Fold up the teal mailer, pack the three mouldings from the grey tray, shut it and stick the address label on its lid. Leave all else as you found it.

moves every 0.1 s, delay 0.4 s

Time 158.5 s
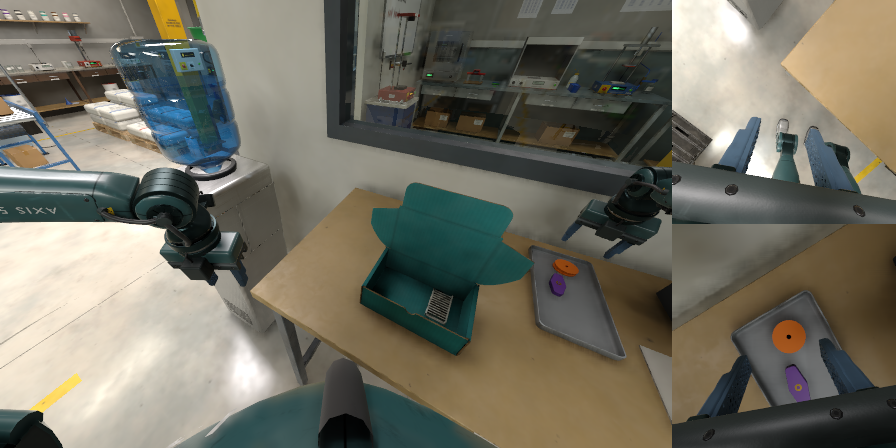C540 R659605359520596519569500427074e617539282 L443593320500599514600500497050e377519282 E502540

R500530501
R500524501
R500514501
R500505500
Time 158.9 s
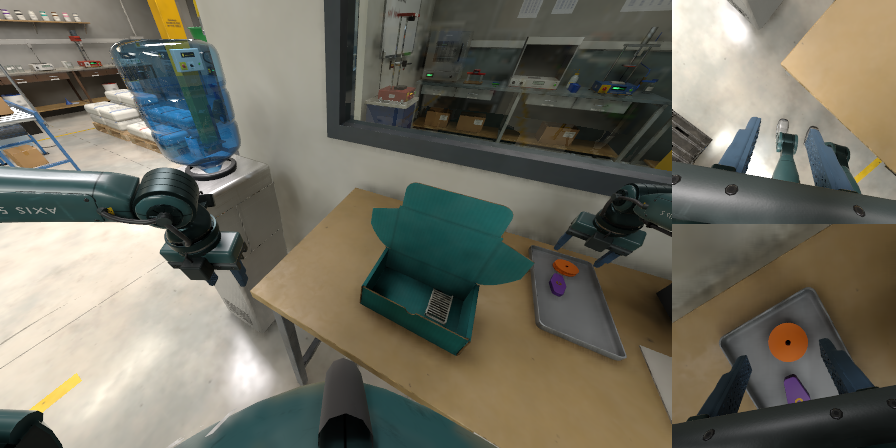C540 R659616360520596519569500427074e613545285 L443593320500599514600500497050e377518282 E502540

hold
hold
R500499500500500500493
hold
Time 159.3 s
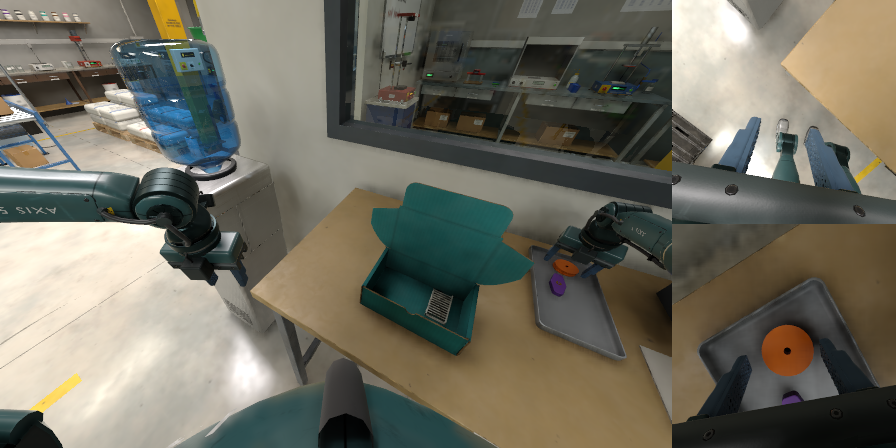C540 R659627360520596519569500427074e608553290 L443593320500599514600500497050e377518282 E502540

R500500500500500500493
hold
R500500500500500500493
hold
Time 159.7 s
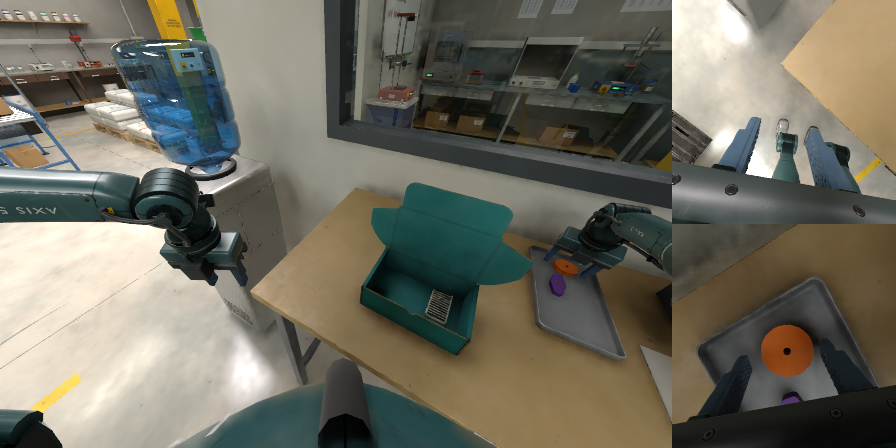C540 R659627360520596519569500427069e609553289 L443593320500599514600500497050e377519282 E502540

R501500500500500500493
hold
hold
hold
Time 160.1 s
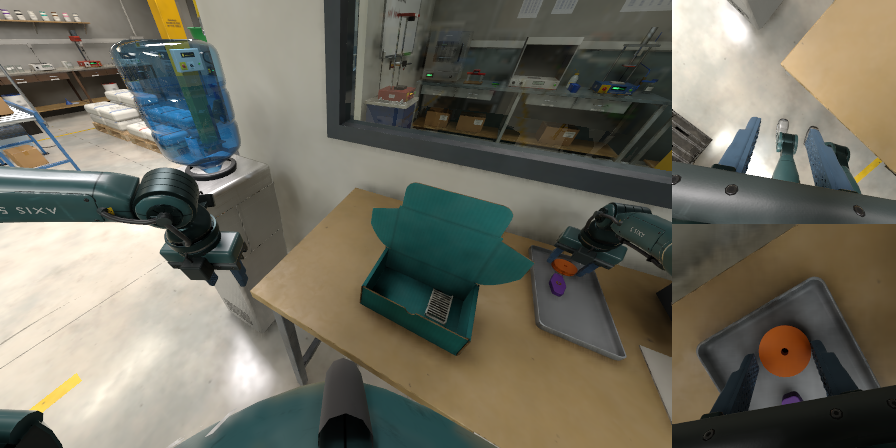C540 R659627360520596519569500427055e609553289 L443593320500599514600500497050e377519282 E502540

R499500500500500500493
R499500500500500500504
hold
hold
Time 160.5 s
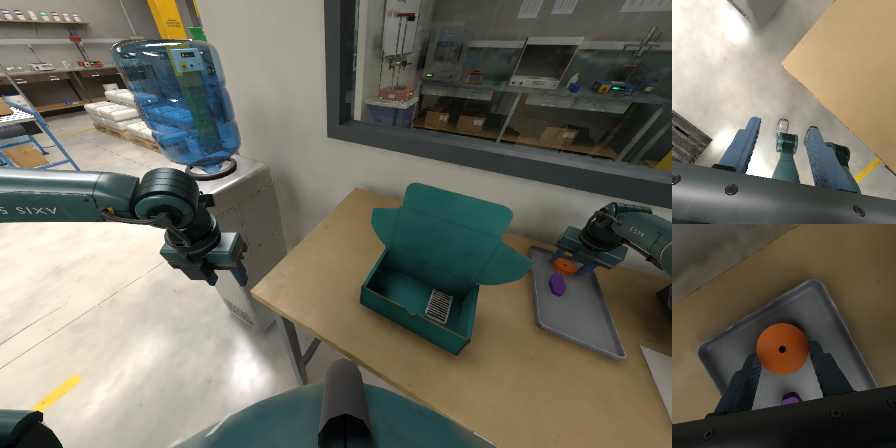C540 R660627360520596519569500427052e608554290 L443593320500599514600500497050e378519282 E502540

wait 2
R500477500
R499456499
R494452492
R486464485500499500500
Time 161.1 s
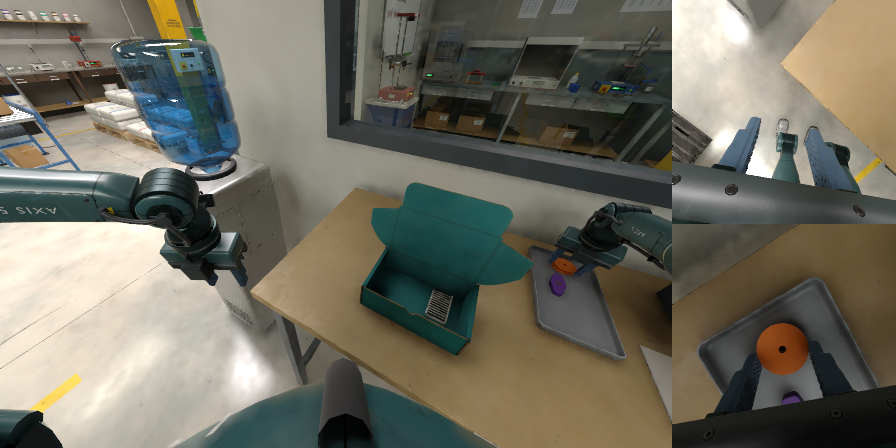C540 R659627360520596519569500427052e609553289 L443593320500599514600500497050e377519282 E502540

R479480476499498501500
R472491469499498501500
R467496464500497501500
R464497461500497501500
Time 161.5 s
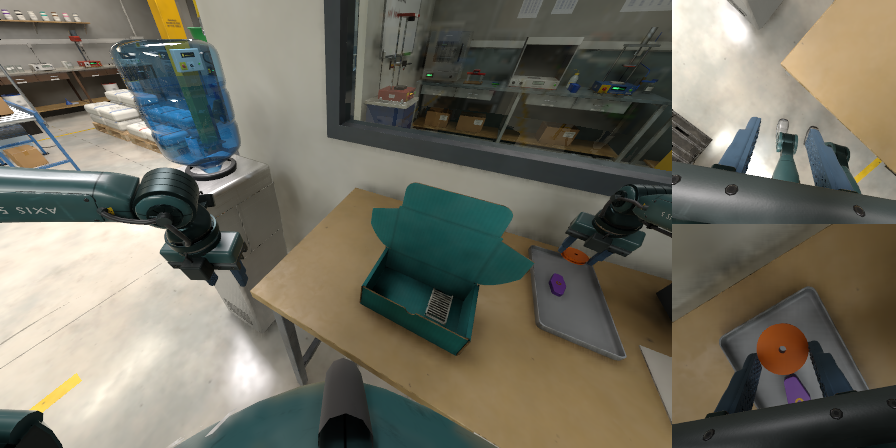C540 R659612359520596519569500427052e616542282 L443593320500599514600500497050e378519282 E502540

R462497459500497501500
R462496460499497501500
R462496460499497501500
R463496459499497500500
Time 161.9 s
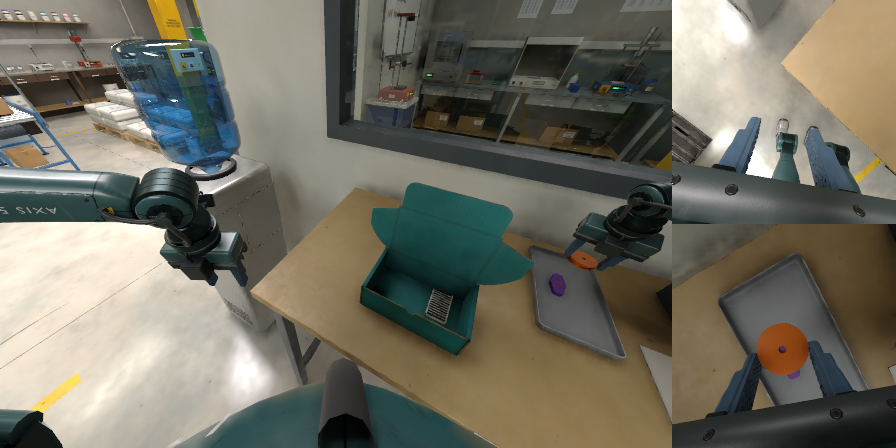C540 R648606347520596520571500430052e626536263 L443593320500599514600500497050e377519282 E502540

R463496460499497500500
R462496461500497501500e498513467
R460498469499497501500e498511477
R458498479499497500500
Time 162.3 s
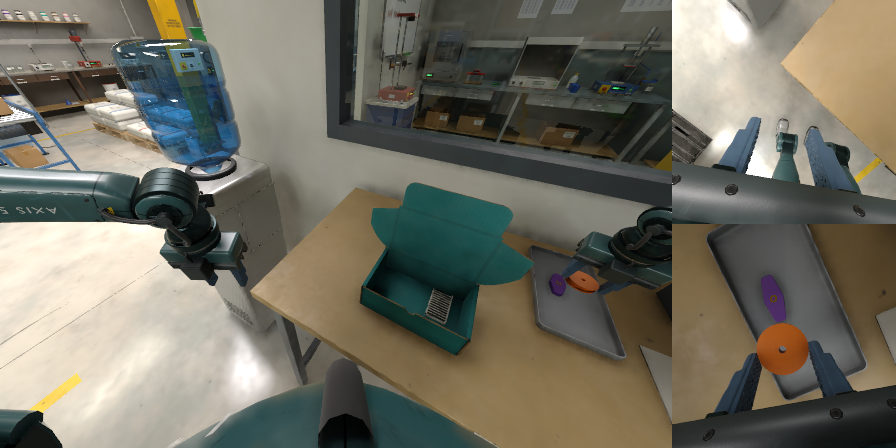C540 R632604329519596521574500433052e631539243 L443593320500599514600500497050e377519282 E502540

R454498493499497500500
R451500505499497500500
R449500513
R448500517500498501500
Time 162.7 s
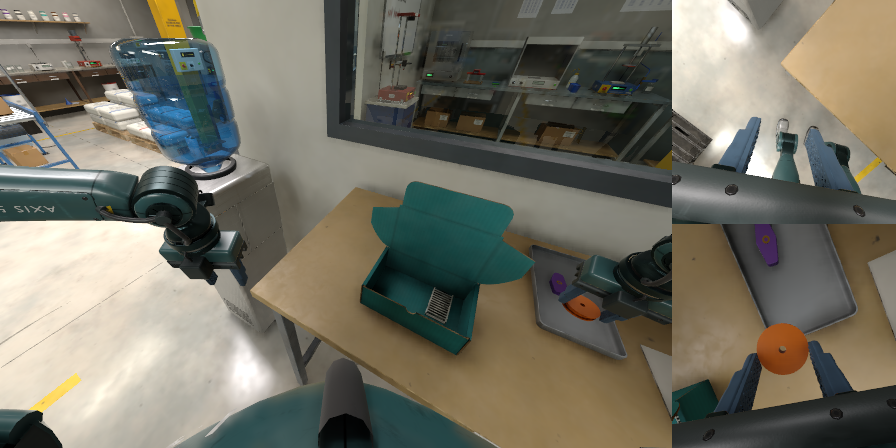C540 R615602313518596522577500436052e631544230 L443592320500599514600500497050e377518282 E502540

R447500518500497501500e489479560
R448500518500497500500e484480561
R449500518500497500500e478482559
R448500518500497501500
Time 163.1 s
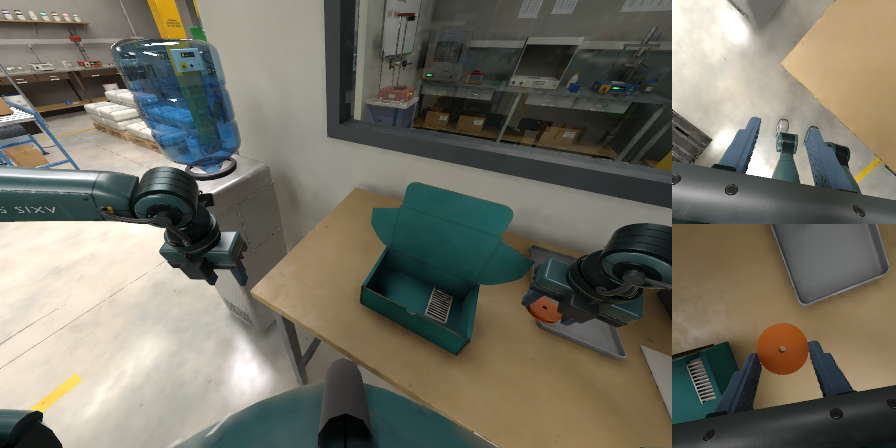C540 R595602313518596522579499439052e631539242 L443593320500599514600500497050e377518282 E502540

R449499518
R448499518500498501500
R448500518500497500500
R448500518500497500500e457493542
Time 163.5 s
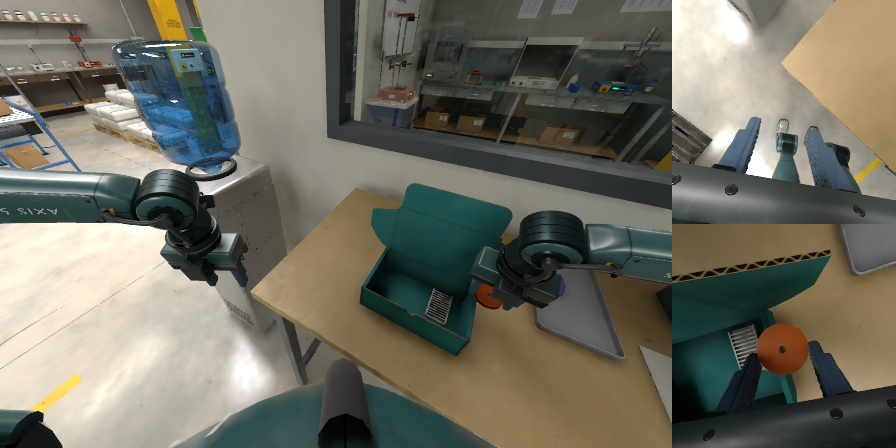C540 R572602320517596522582499442052e624532268 L443593320500599514600500497050e378519282 E502540

R452503517
R458508515501498501500
R472520510
R488534505
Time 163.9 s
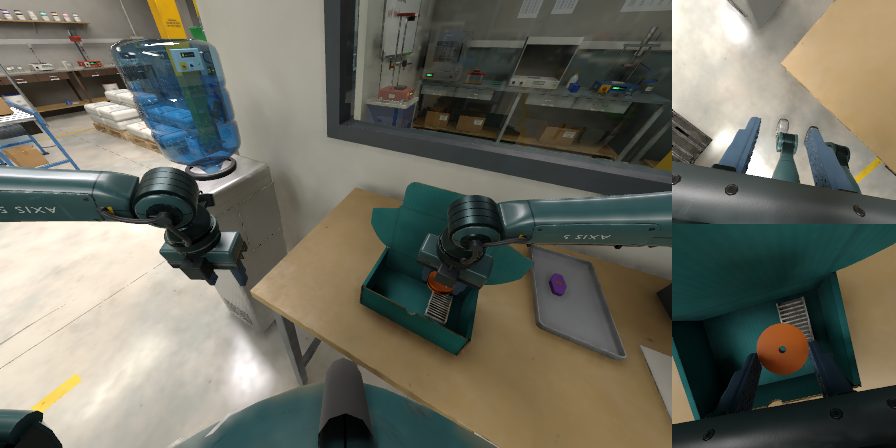C540 R549602328516596522583499445052e608528290 L443593320500599514600500497050e377518282 E502540

R498541501500499500500
R501539500
R501533500
R501527499
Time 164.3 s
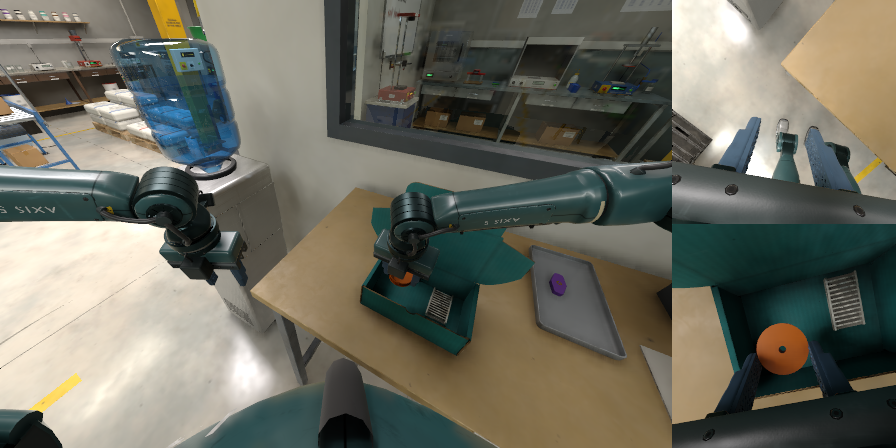C540 R530608334514596523585500447052e591532304 L443593320500599514600500497050e378518282 E502540

R501517499
R500507500
hold
hold
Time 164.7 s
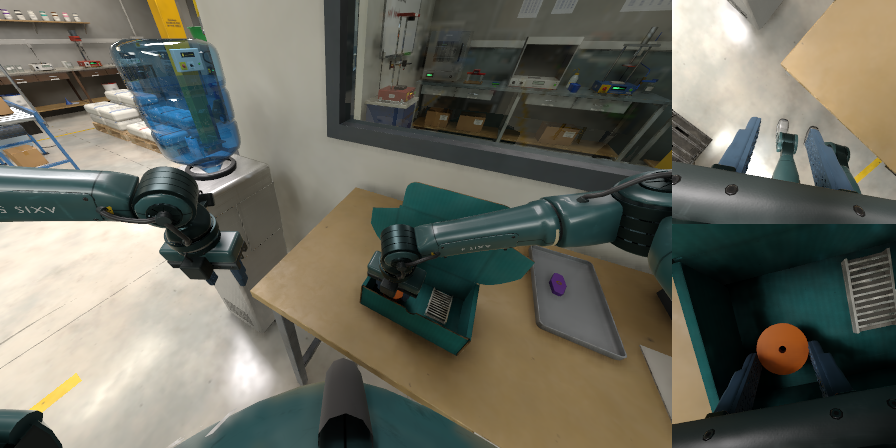C540 R530623334514596523585500448052e589539305 L443593320500599514600500497050e377518282 E502540

R500502500500500500511
hold
hold
hold
hold
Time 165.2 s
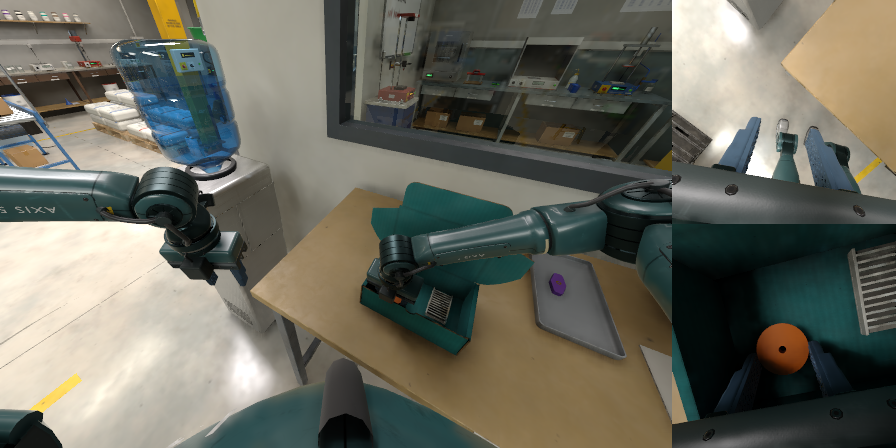C540 R530626334515596523585500448052e589541306 L443593320500599514600500497050e377518282 E502540

hold
hold
hold
R500495500
R500475500
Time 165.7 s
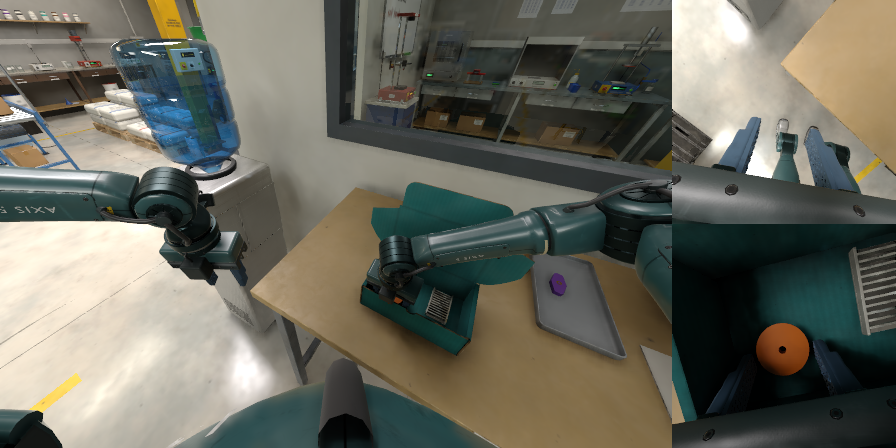C540 R530627334515596523585500448063e589541306 L443593320500599514600500497050e377518282 E502540

R500456501
R500448500e507469494
R505452498500500500492
R519467493
R534484488499501501500
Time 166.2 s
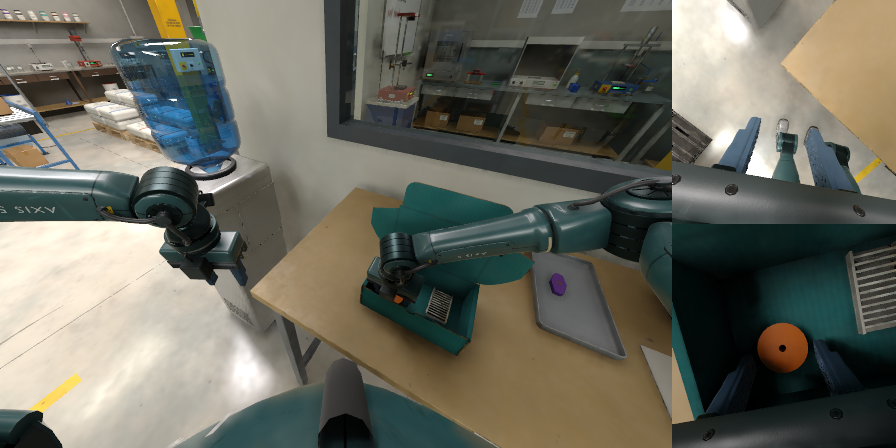C540 R530623334515596523585500448063e590539305 L443593320500599514600500497050e377518282 E502540

R544494485
R549499483499501500500
R550501482499501500500
R550501482e537504453
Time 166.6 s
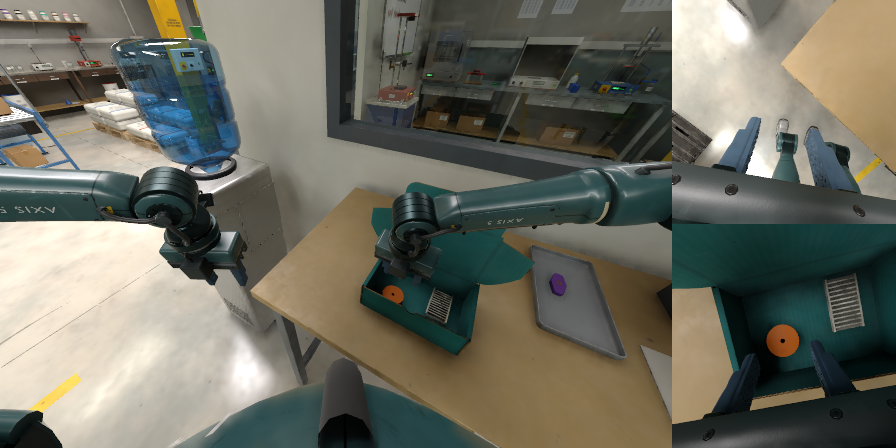C540 R534603333514596524585500448055e596528301 L444593320500599514600500497050e378518282 E502540

R550500482499501500500
R550500482498501501500
R550501482
R551501483
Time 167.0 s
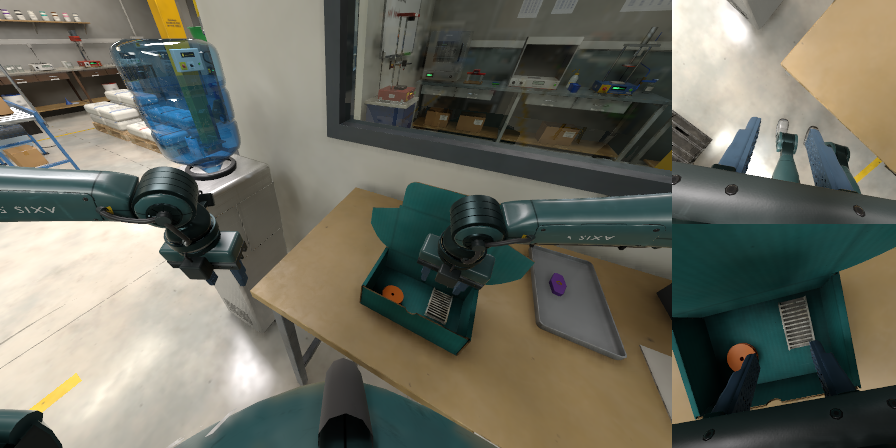C540 R554602326514596522584501447055e614529285 L443593320500599514600500497050e377518282 E502540

R551500483499501500500
R550500483
R549500484499501500500
R548501487499501500500
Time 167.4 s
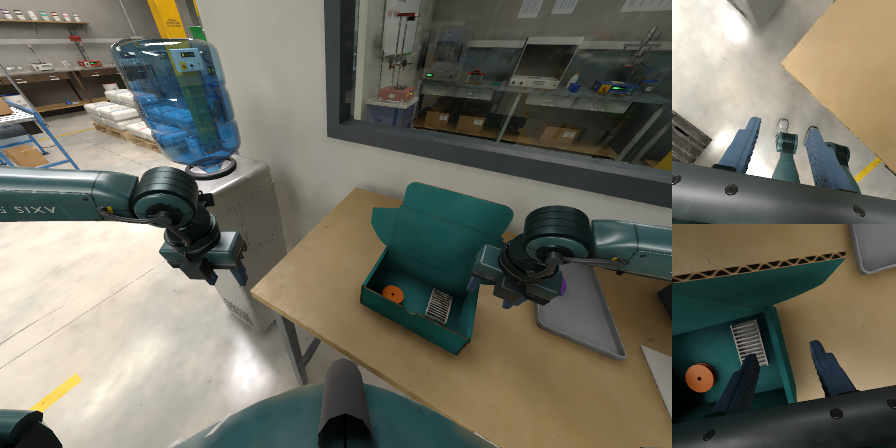C540 R576602319512597521584501446055e627533261 L443593320500599514600500497050e377518282 E502540

R546501495499501500500
R544502506498502501500
R539502520498502501500
R536503531497503501500
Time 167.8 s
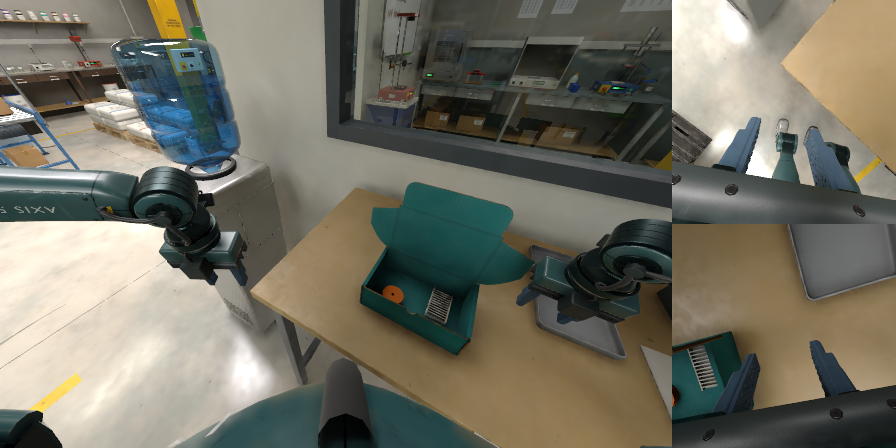C540 R598602312512597520583501445055e631541237 L443593320500599514600500497050e377518282 E502540

R534503537497503502500
R533503539497503502500
R533503541497503501500e494485545
R532502541498503501500e490483549
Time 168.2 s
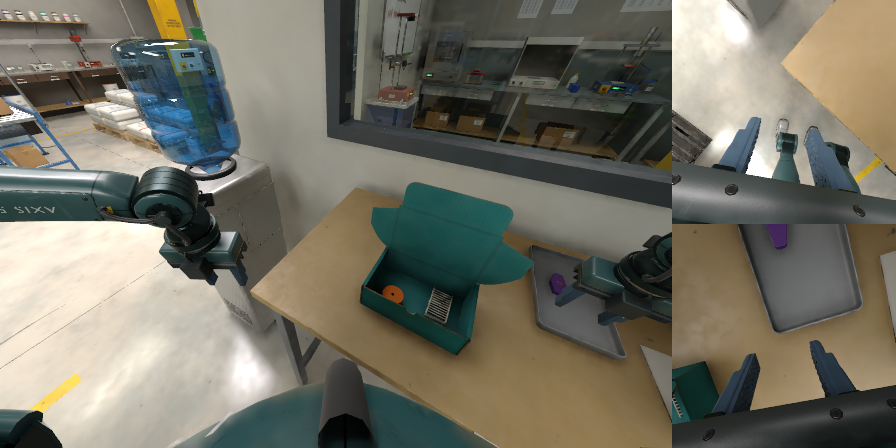C540 R617602314511598517582501443055e631542232 L443592320500599514600500497050e377518282 E502540

R532502541498503501500e487489551
R530501537498503501500e484497548
R518502523e488500532
Re495498513
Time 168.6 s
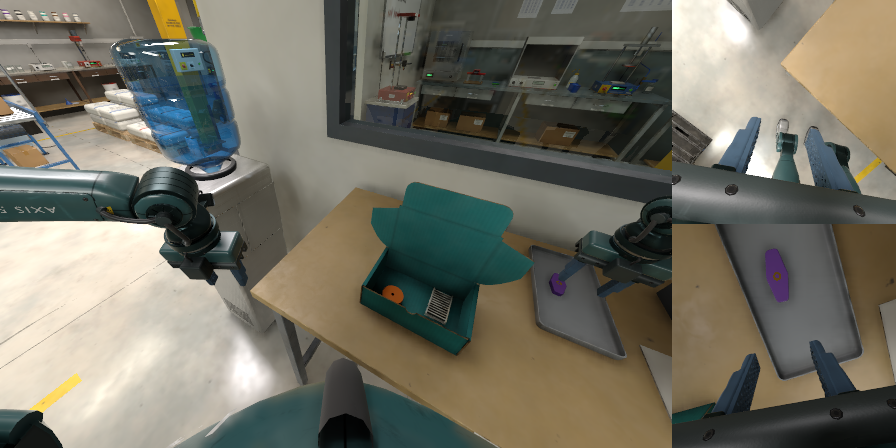C540 R632604331508599511580500439055e630537250 L443593320500599514600500497050e377518282 E502540

hold
hold
R501519500500499500500
R502536501500497500500
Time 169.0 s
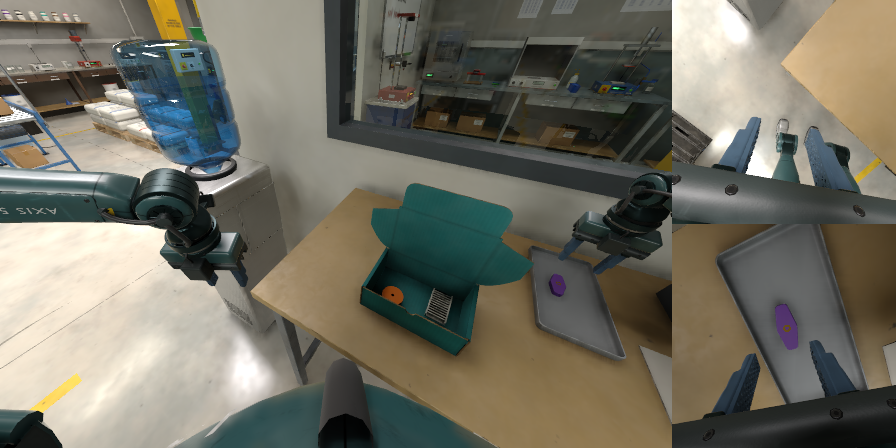C540 R643605345506600508577500437055e624535268 L443593320500599514600500497050e377519282 E502540

R502540501500497500500
R501535501500498500500
R500529500
R500525500
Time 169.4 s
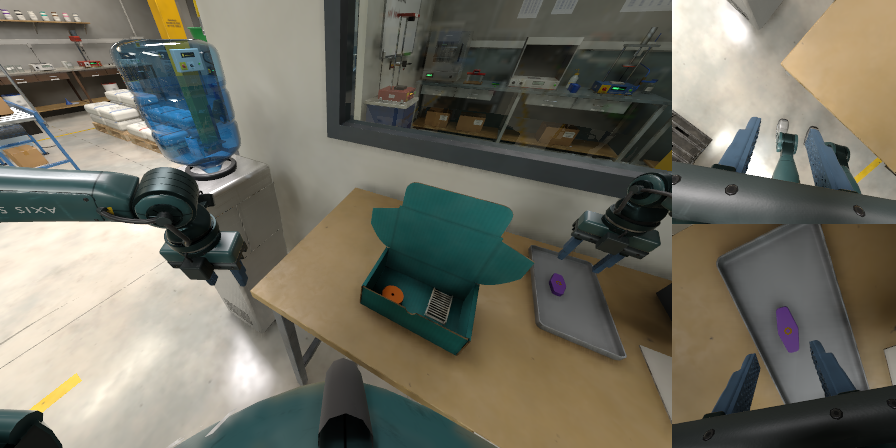C540 R643608346507599508578500437055e624535270 L443593320500599514600500497050e378518282 E502540

R500515500
hold
hold
hold
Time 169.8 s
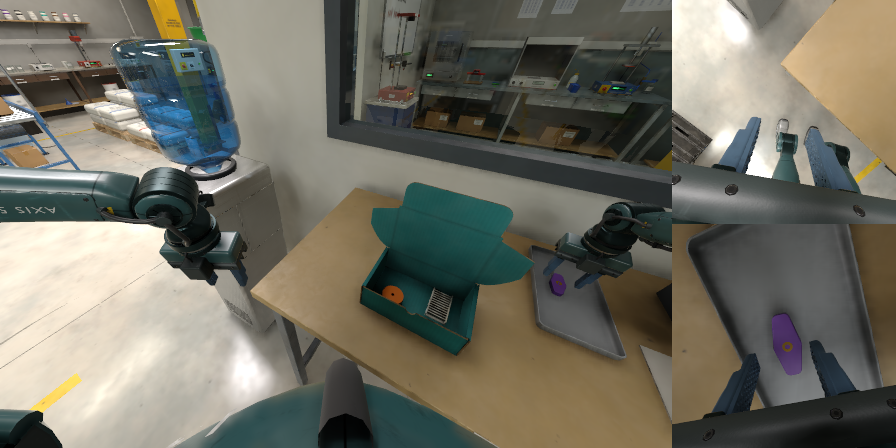C540 R644623346506600508580500440055e622541274 L443593320500599514600500497050e377518282 E502540

R501500500500500500493
hold
hold
R499500500500500500493
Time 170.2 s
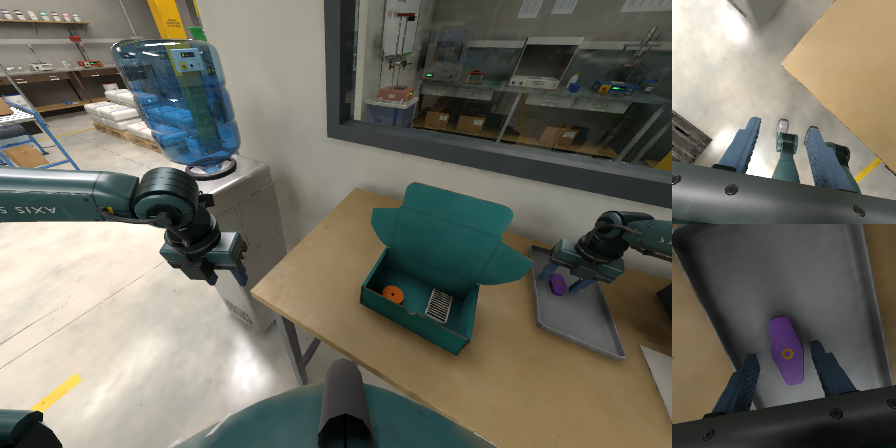C540 R643627346506599508580500440055e621543275 L443593320500599514600500497050e377518282 E502540

hold
R500500500500500500493
hold
R501500500500500500493
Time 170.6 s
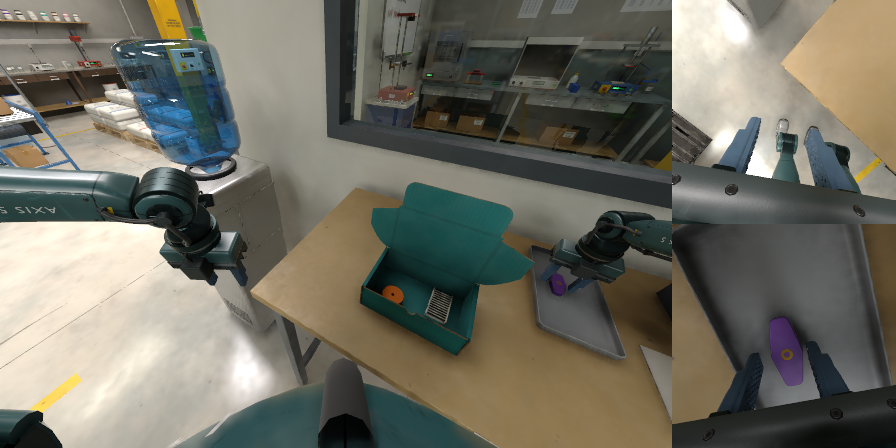C540 R644627346506599508580500440041e621543275 L443593320500599514600500497050e377518282 E502540

R500500500
R500500500500500500493
hold
hold
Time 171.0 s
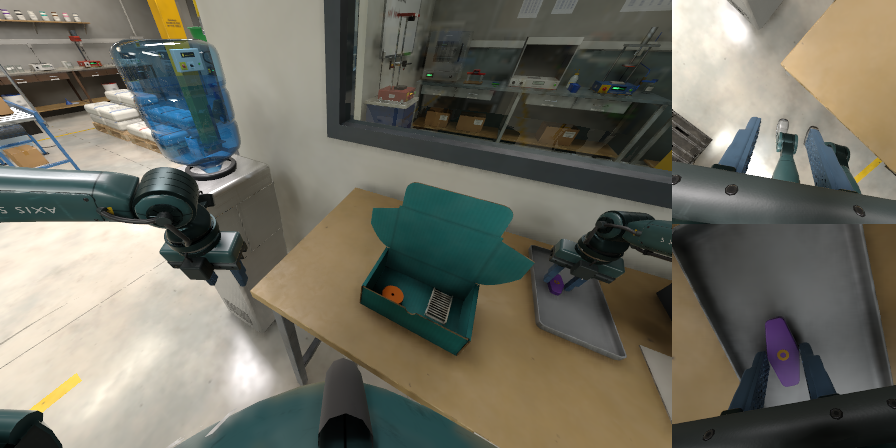C540 R644627346506599508580500440033e621543275 L443593320500599514600500497050e377518282 E502540

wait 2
R499477500
R498455499
R494449495
R487457489
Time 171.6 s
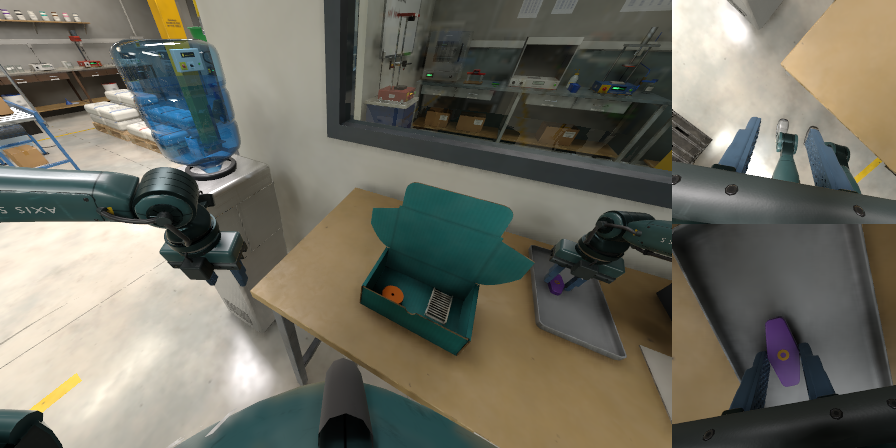C540 R644627346506599508580500440033e621543275 L443593320500599514600500497050e377518282 E502540

R476466482
R467473474500499500500
R462477470
R461478469499499501500
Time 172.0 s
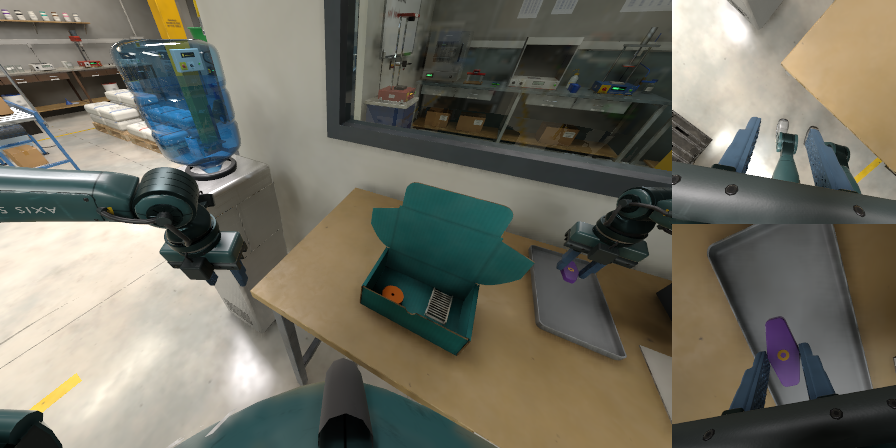C540 R642610344506599509580500440033e624537269 L443593320500599514600500497050e378518282 E502540

R461479469
R461479469
R461479469
R460478469499499501500
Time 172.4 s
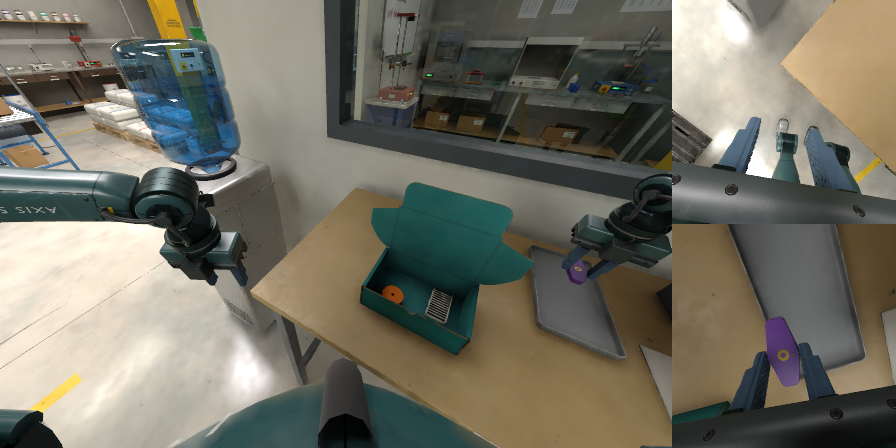C540 R628598333507599509580500440033e629535255 L443593320500599514600500497050e377518282 E502540

R460478469
R461478469
R461480472499499501500
R461484476
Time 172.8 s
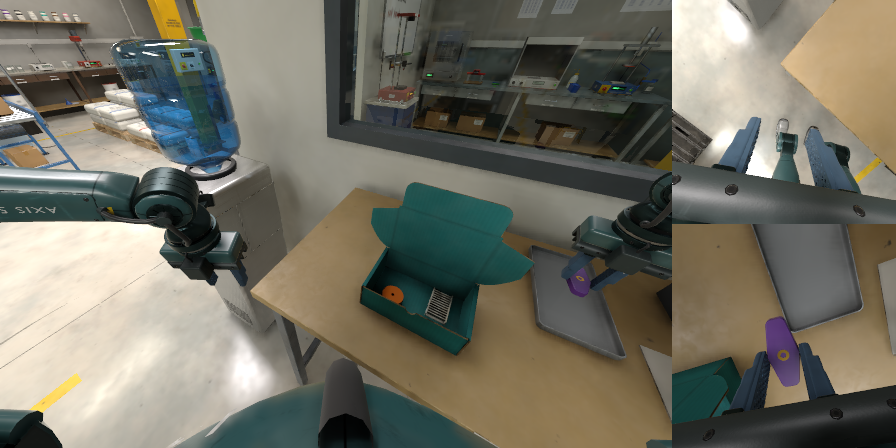C540 R611588320507599509581500441033e631537244 L443593320500599514600500497050e377518282 E502540

R461492487
R461501500499499500500
R461511514499498500500e494478538
R462518524500498501500e490476544
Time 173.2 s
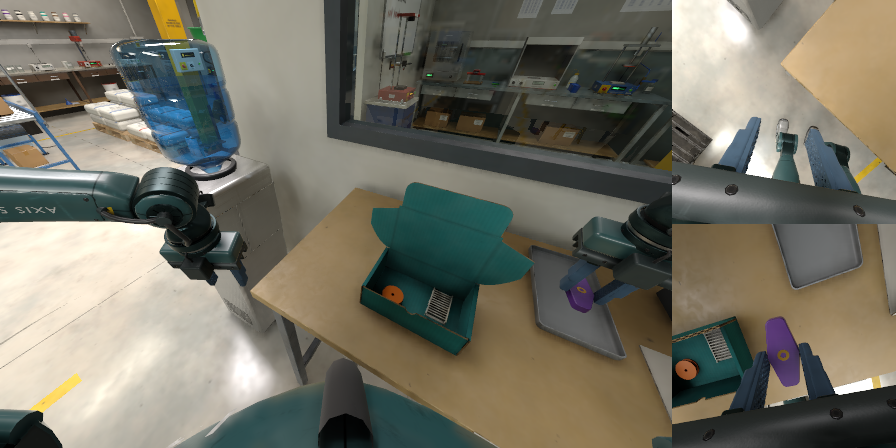C540 R595579307506599509581500442033e631539239 L443593320500599514600500497050e377518282 E502540

R463521530e485478549
R463524531500498501500e480484552
R463525532e476489552
R463525533501498500500e473494550
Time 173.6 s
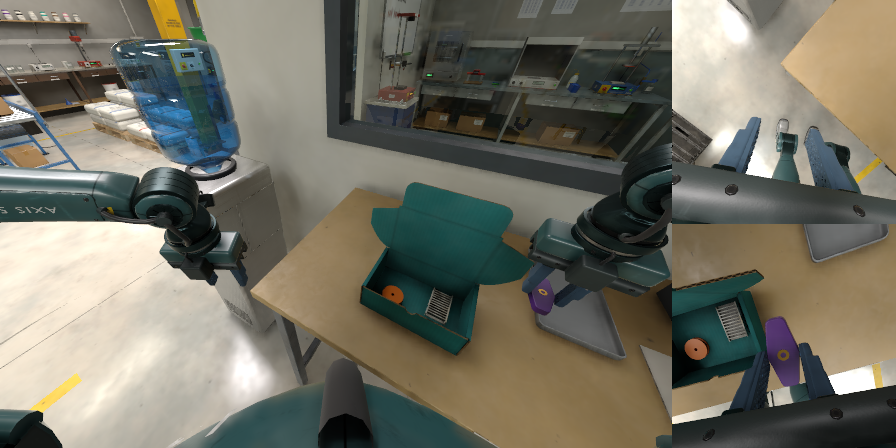C540 R578581308507599508582499443033e630533249 L443593320500599514600500497050e377518282 E502540

R463524533501498500500e469497548
R463524532e466501545
R469527527500499501500e471507536
R477532521e477512527
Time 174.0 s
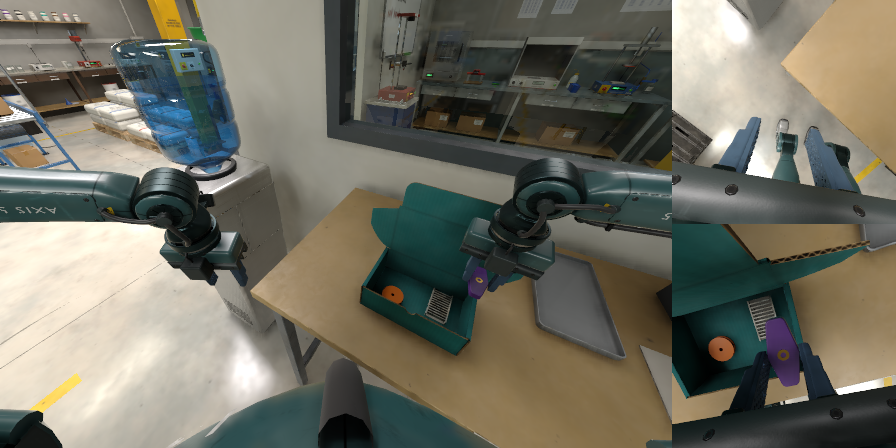C540 R562591322506599508584499445033e621525271 L443593320500599514600500497050e377518282 E502540

R488539513501499501500
R496543505
R500540501
R501535501500500500500
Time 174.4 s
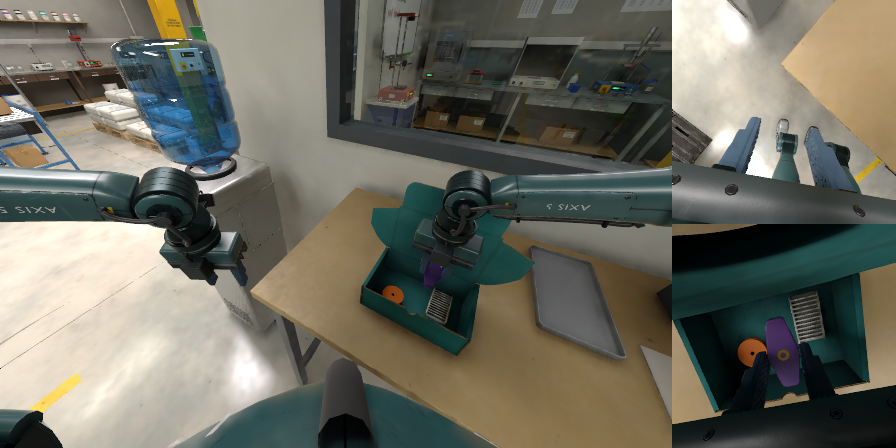C540 R548603334506600508585499447033e608526290 L443593320500599514600500497050e378518282 E502540

R501528500
R501522500
R500513500
R500505500
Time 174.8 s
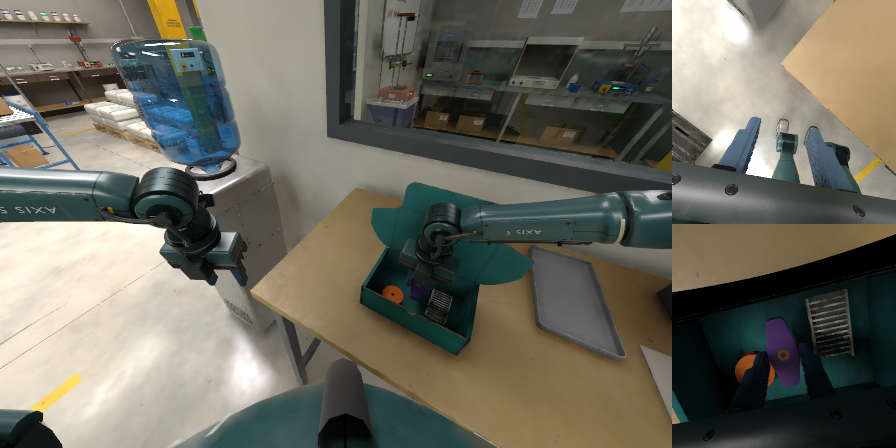C540 R546620336505599509585500447033e603534296 L443593320500599514600500497050e377518282 E502540

hold
hold
R500501500500500500511 L502495503494486495500
L504490505489472489500
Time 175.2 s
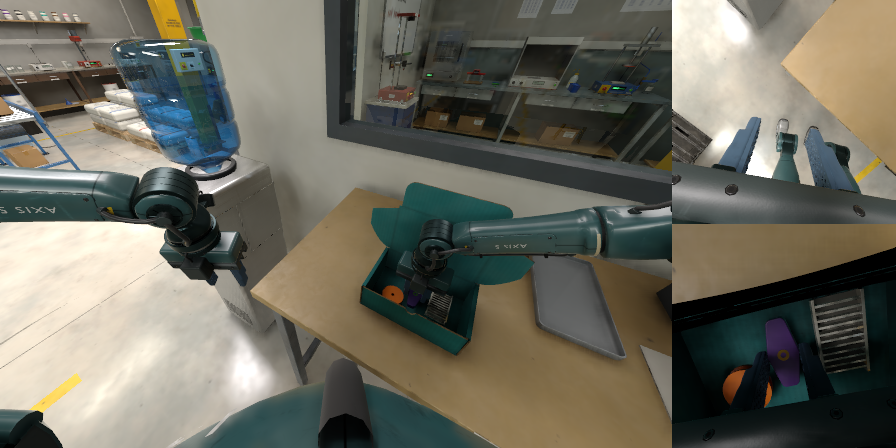C540 R546627336505599509585500447033e601539298 L443593320500599514600500497050e377518282 E502540

L506487507487467487500
R500496500 L506487507487468487500
R500476500 L506487507487468487500e497501496
R499455499e506475493 L506487507487467487500e496502495
R499446498e507471491 L506487508487467487500e496503495
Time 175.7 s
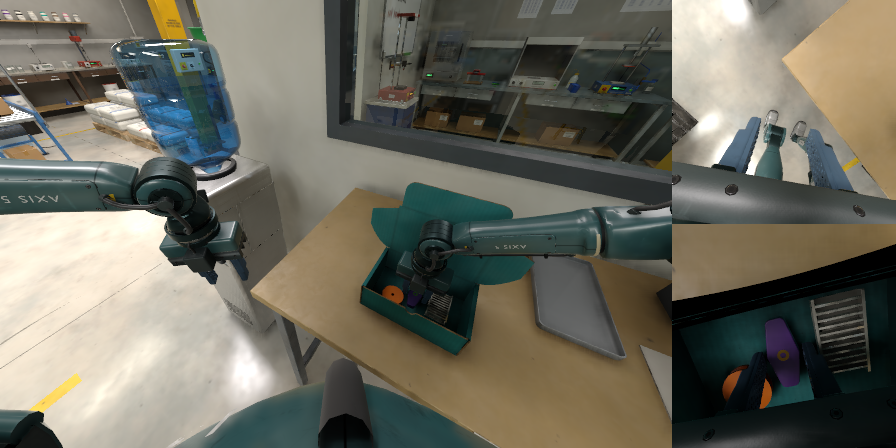C540 R546628336505599509585500447043e601539298 L444591321506600506598493518050e377519282 E502540

R499446495499501501503 L506486509487467487500
R498454483497508505500 L506486509487468488500
R497460469494516510503 L507486510487467487500
R496464459492521514500 L506486510487467487500
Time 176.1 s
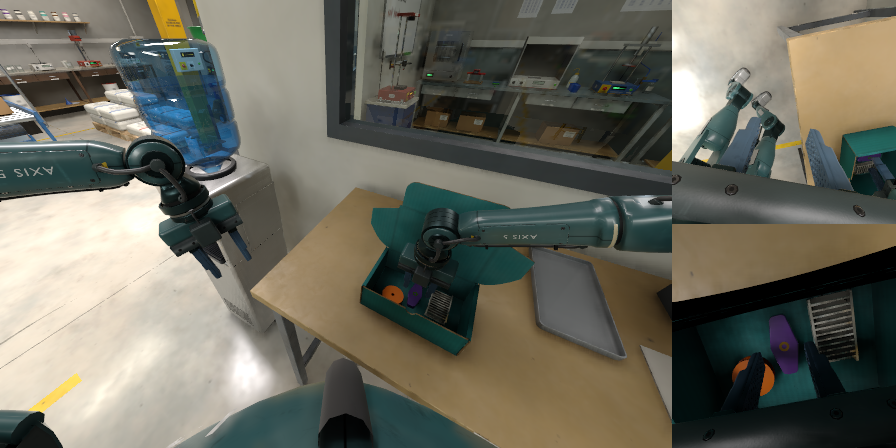C540 R546618336505599509585500447044e603533296 L447585324525597494575484564050e376520280 E502540

R496466457492523515500 L505487510488470488500e494502490
R499470459491523516500 L503492507492482493500
R504474464491524516500
R512481473489528519500 L501500500500499500500
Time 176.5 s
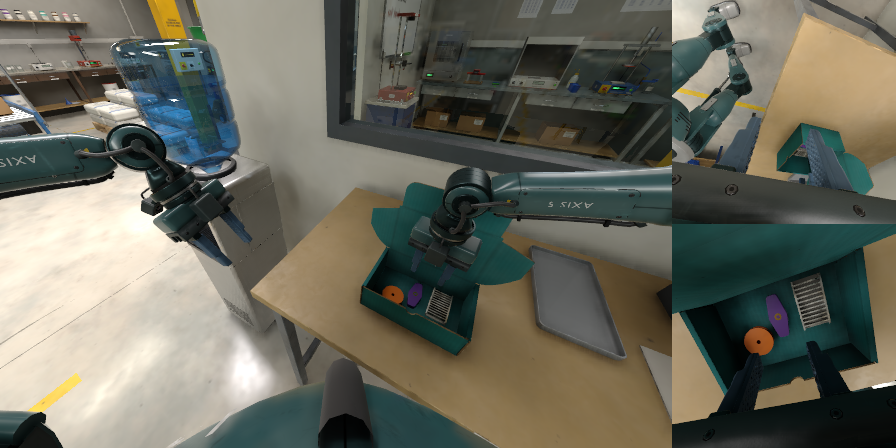C540 R545597328499600505578504438048e609525288 L450579329546588493532490594050e373522277 E502540

R518487482488532521500
R525493490488533522500
R527497495489531521500
R518499499492519513500
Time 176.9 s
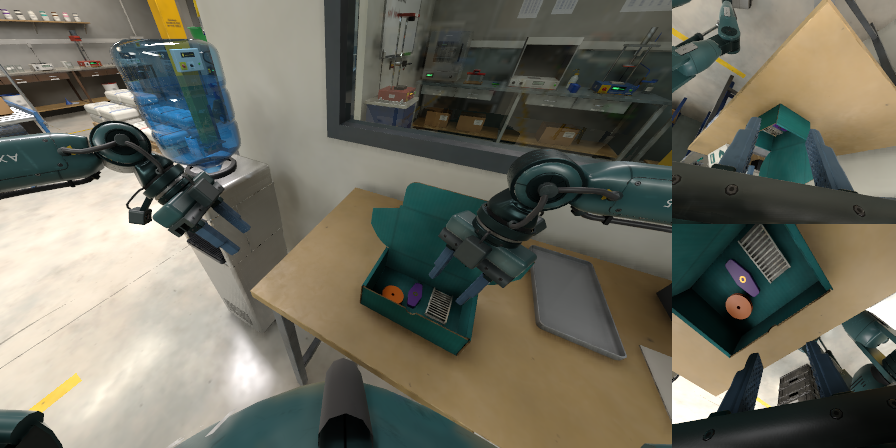C540 R545584311476597497551510414048e622527271 L451575332557582498503501600050e372523275 E502540

R506500500497506504500
hold
hold
R500500500500500500500 B500500499
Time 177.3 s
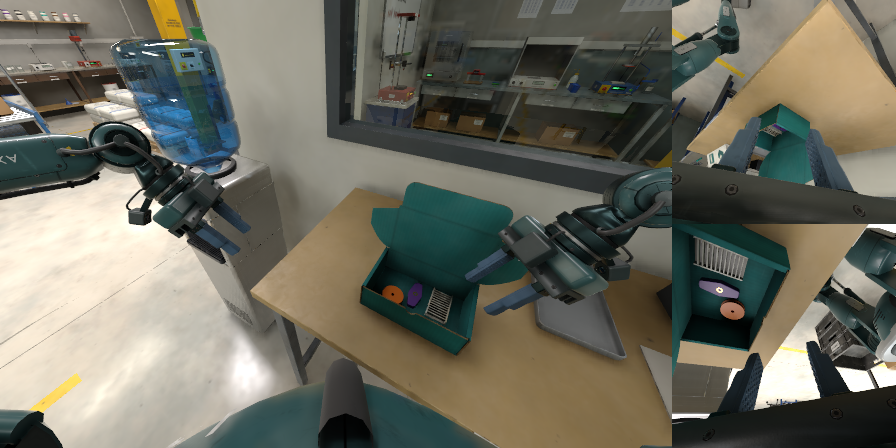C540 R555580306446584501503503400048e630537245 L451575331557582498503500600050e372523275 E502540

R500500500 B501501492
B502503479
B503505464
B504507452
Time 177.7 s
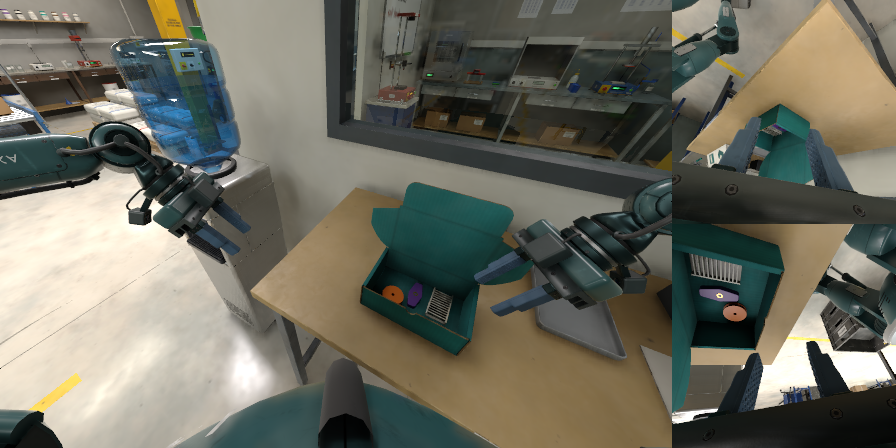C540 R557580306443582502497500400048e631538243 L451575331557582498503500600050e372523275 E502540

B505509442
B506510433
B507510429
B507510427
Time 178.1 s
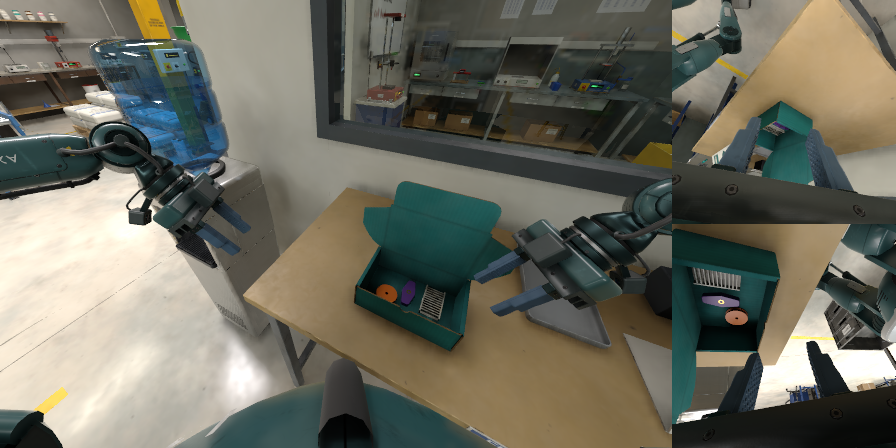C540 R557580306443582502497500400048e631538243 L451575331557582498503500600050e372523275 E502540

B506510430
B506509434
B505508443
B504506454
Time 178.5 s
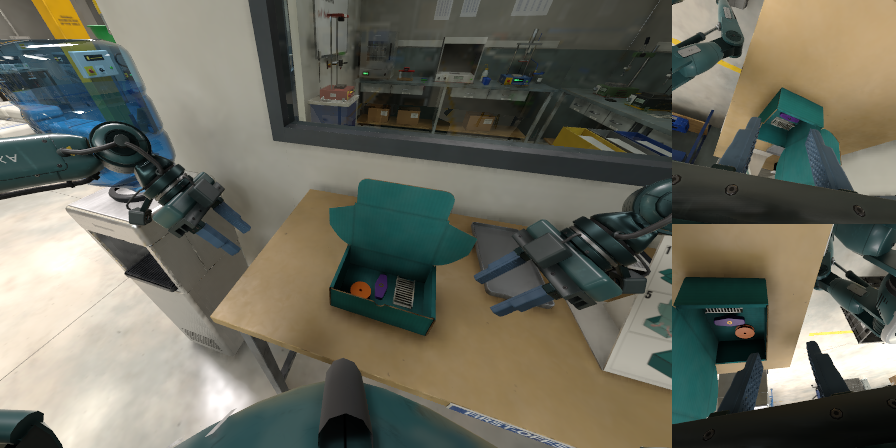C540 R557580306443582502497500400048e631538243 L451575331557582498503500600050e372523275 E502540

B503505468
B502503482
hold
hold
